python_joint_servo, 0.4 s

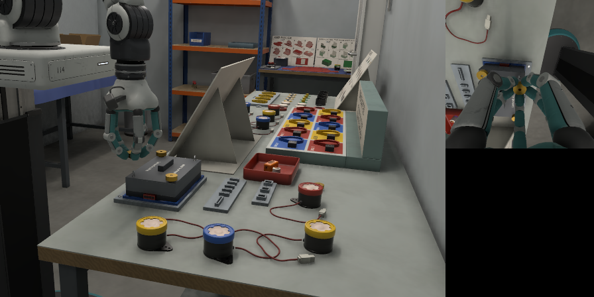R joints 21 18 141 0 21 -151, 368 -116 909, 0 0 -100, -65 76 -1, 20, tips 0 -18 146, 17 -6 145, 11 15 146, -11 14 145, -17 -6 145. Torso joints 734. Base. Camera 758 -904 1168, -24 93 -28, 97 26 4
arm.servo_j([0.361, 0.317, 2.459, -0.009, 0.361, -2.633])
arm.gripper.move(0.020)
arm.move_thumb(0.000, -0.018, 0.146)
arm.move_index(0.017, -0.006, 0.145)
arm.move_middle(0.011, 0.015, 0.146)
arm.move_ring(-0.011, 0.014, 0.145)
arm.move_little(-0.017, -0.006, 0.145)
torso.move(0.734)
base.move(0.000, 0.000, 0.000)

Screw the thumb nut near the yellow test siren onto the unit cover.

arm.servo_j([0.360, 0.401, 2.447, -0.011, 0.289, -2.629])
arm.gripper.move(0.004)
arm.move_thumb(0.000, -0.011, 0.142)
arm.move_index(0.010, -0.003, 0.141)
arm.move_middle(0.006, 0.006, 0.141)
arm.move_ring(-0.006, 0.008, 0.142)
arm.move_little(-0.011, -0.004, 0.142)
